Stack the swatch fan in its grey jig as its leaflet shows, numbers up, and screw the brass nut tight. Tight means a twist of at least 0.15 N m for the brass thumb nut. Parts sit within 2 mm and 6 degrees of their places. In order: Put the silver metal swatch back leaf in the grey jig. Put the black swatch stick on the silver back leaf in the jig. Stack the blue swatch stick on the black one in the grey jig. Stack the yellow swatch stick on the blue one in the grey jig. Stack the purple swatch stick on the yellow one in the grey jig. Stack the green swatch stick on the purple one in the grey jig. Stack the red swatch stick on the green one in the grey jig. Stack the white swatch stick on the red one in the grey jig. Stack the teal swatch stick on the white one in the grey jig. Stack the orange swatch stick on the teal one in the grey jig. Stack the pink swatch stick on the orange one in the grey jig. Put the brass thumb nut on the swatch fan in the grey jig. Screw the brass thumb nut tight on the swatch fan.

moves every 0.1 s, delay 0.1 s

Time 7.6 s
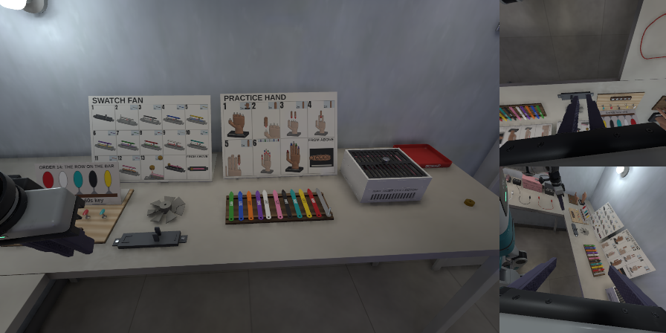C534 R577531302436564544532471590128e633530212 L429587317493591542401500483018e376559253 E490534

B542498430
R501500500 B543497427
B543497427
B541497430
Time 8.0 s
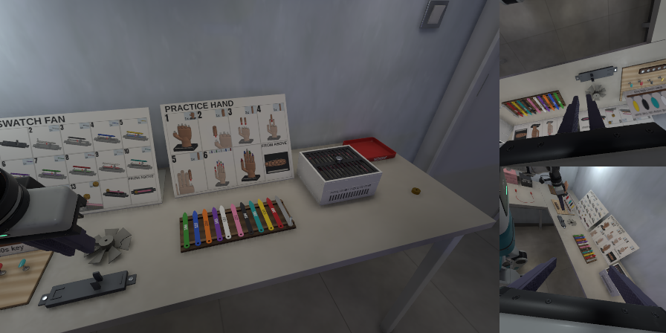C534 R577531302436564543532471590128e633530211 L429587317493591541401500483018e377559253 E490534

L500500500 B538498436
B533498445
R500500500 B526499455
B519499467
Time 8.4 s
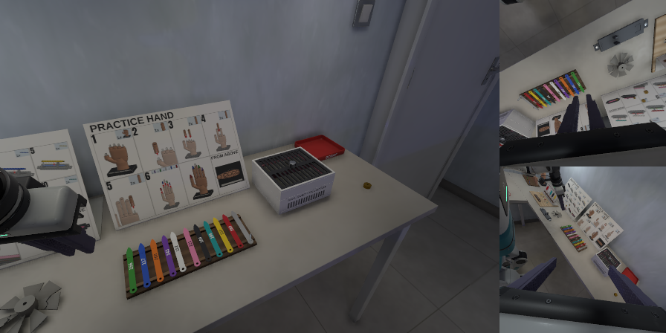C534 R577531302436564543532471590128e633530211 L429587317493591541401500483018e377559253 E490534

B511500481
L499499499
R498499500
hold
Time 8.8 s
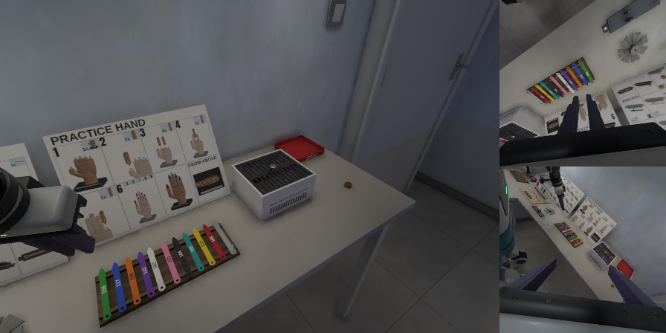C535 R577531302436564543532471590128e633529211 L429587317493591541401500483018e377559253 E490534

hold
L500501500
hold
R500500499
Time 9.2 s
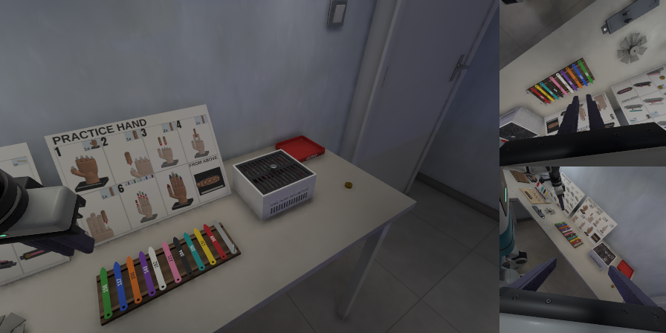C534 R577531302436564543532471590128e633529212 L429587316493591541401500483018e376559253 E490534

hold
hold
L505502502500499500500
L510505505500497500500e505497510
L518510510500494500500e510492518
